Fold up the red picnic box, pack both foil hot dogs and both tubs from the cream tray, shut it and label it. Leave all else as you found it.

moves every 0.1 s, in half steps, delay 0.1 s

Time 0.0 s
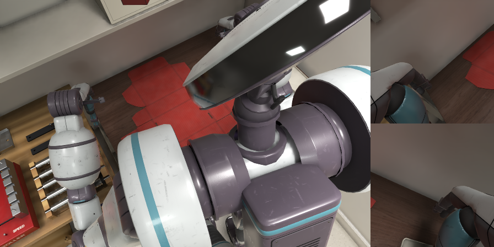C562 R529722462500600500466500594119t521486652i530630654m506630655e593731362 L395723385500600500535501406119t521514652i530370654m506370654e419725262

hold
R499490502 L499490502e490486496
R499470504502500501500e506472505 L499470504502500501500e474460488
R499448504e510452506 L499450504e465436483
R499442502503500500500e510442504 L499444502503500500500e466426481
R500448500e510442498 L501450498e472426481
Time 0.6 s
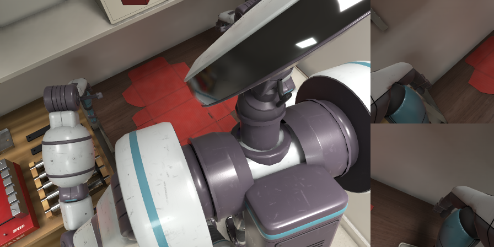C562 R529714463500600501466499594119t521486652i530630654m506630655e594725363 L395715386499600502535502406119t521514652i530370654m506370654e414717261

R501466498e511446491 L500466497498500499500e479432479
R501488496497500500500e513456485 L501488496e484442476
R502510494496500499500 L501506496498500499500e489466480
R501514496 Le492488488
hold
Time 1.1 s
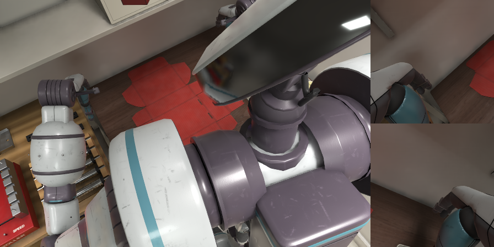C562 R529709462501600499466501594119t521486652i530630654m506630655e596713361 L395710385499600500535501406119t521514652i530370654m506370654e409701255

L499492502500500500500
hold
B498500501
B491502504
B481504508
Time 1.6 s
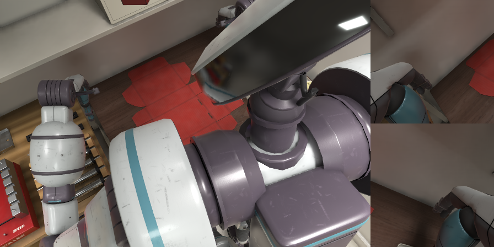C562 R529709462500600499466501594119t521486652i530630654m506630655e597714361 L395710384500600500535500406119t521514652i530370654m506370654e408701255

B469506513
B457507517
B448509521
R503494494 B441510524
B437511526
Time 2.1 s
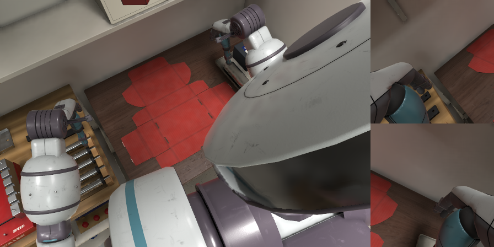C562 R522709441500600499461501592119t521486652i530630654m506630655e595714346 L393710355500600500540500408119t521514652i530370654m506370654e413701231

B435511527
B434511527
B436511526
B441510524
B448509522
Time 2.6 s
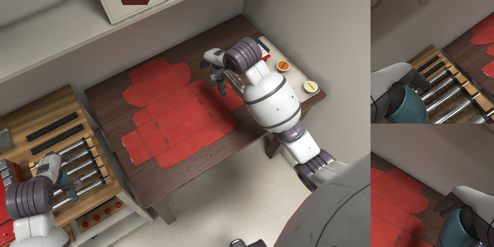C562 R514709404501600500452500588119t521486652i530630654m506630655e596714317 L393710306500600500549501413119t521514652i530370654m506370654e425701185

B456508519
B466506515
B477504510
B489502504
hold
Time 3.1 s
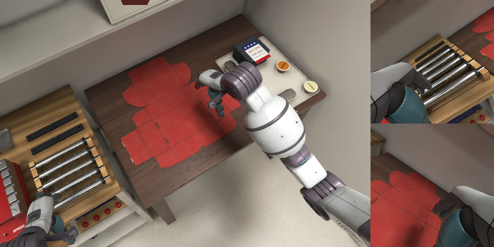C562 R510708383500600500447500585119t521486652i530630654m506630655e597714300 L396709279499600501554501416119t521514652i530370654m506370654e436701156

hold
hold
hold
hold
hold
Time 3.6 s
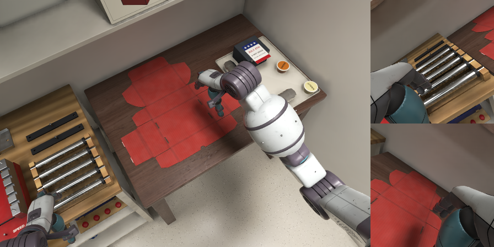C562 R510709384500600500447500585119t521486652i530630654m506630655e597714299 L396710280500600500554500416119t521514652i530370654m506370654e436701156

hold
hold
hold
hold
R500494500 L500494500
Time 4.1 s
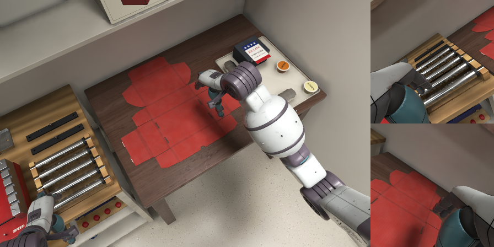C562 R510709384500600500447500585119t521486652i530630654m506630655e598714299 L396710280500600500554500416119t521514652i530370654m506370654e436701156

R498474504501500502500e501480504 L498476504501500502500e488474494
R496452505504500502500e504456505 L496454505504500502500e482446489
R498438504e506440501 L497442502e482432486
R503460498e510444493 L502462496e491438484
R504486495497500500500e512458489 L502484496497500500500e494450485
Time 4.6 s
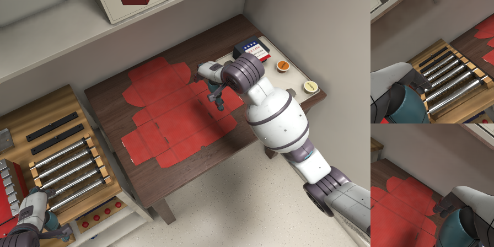C562 R510698385499600502447498585119t521486652i530630654m506630655e598706300 L395700281498600502554503416119t521514652i530370654m506370654e432692154

R504512495496500498500e512480489 L504506495496500498500e494468485
R502520496 L504516495e496488491
L500508497499500498500
R498492501 L498494501
hold
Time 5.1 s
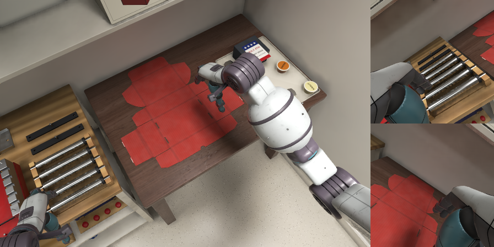C562 R510699384500600500447500585119t521486652i530630654m506630655e600701298 L396700280500600500554500416119t521514652i530370654m506370654e431685151

E499499
E484491
E456476
E422458
E395444
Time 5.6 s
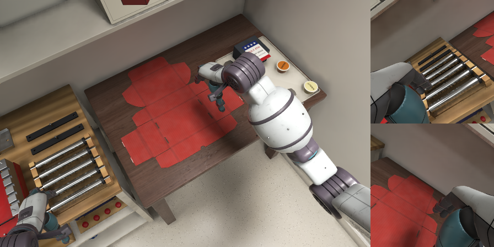C562 R510699384500600500447500585119t521486652i530630654m506630655e600701298 L396700280500600500554500416119t521514652i530370654m506370654e431685152

E384438
E393443
E420458
hold
hold
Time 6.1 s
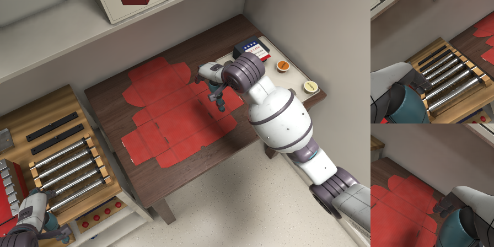C562 R510699384500600500447500585119t521486652i530630654m506630655e600701298 L396700280500600500554500416119t521514652i530370654m506370654e431685152

hold
hold
hold
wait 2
R512496524499500498500t500502501i500498501m500497500 L516498540498504501500t500498501i500502501m500503500
R526492550497500495500t500507502i500496501 L535496580494508500500t500493502i500504501
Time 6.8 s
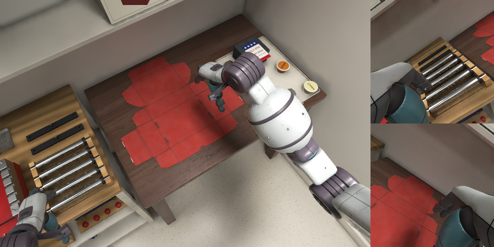C562 R510699384501600500447500585119t521486652i530629654m506630654e600701298 L396700280499600500554500416119t521514652i530371654m506370654e431685152

R532492565495500495500t500501500i500499500m500499500 L543494603492510500500t500499500i500501500m500501500
R532496567495500497500t500502500i500498500m500497500 L543496603492512500500t500499500i500502500m500503500
R533494563495500497500t500503500i500495500m500495500 L542494598493512502500t500497500i500505500m500505500
R530490558497500495500t500506500i500494500m500495500 L541492594495510503500t500494500i500506500m500505500
R529494553497500495500t500505500i500495500m500495500 L542492592496510501500t500494500i500505500m500505500
